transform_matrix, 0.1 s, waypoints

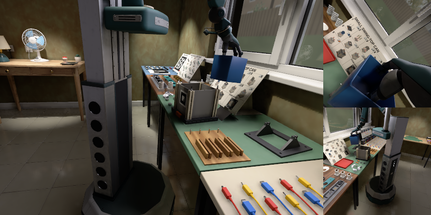R 463 236 1016, 9 -9 -99, 78 63 1, 70, tips 18 12 125, 24 98 126, 7 97 126. Base. Camera 378 -736 1095, -25 90 -36, 96 28 5
matrix: -0.622 0.778 0.092 0.463 0.772 0.629 -0.092 0.236 -0.129 0.014 -0.992 1.016; gripper: 0.070; thumb: 0.018 0.012 0.125; index: 0.024 0.098 0.126; middle: 0.007 0.097 0.126
base: 0.000 0.000 0.000

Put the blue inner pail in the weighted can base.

matrix: -0.682 0.726 0.087 0.407 0.721 0.688 -0.086 0.249 -0.122 0.004 -0.993 1.016; gripper: 0.096; thumb: 0.017 -0.016 0.119; index: 0.024 0.098 0.125; middle: 0.005 0.130 0.115
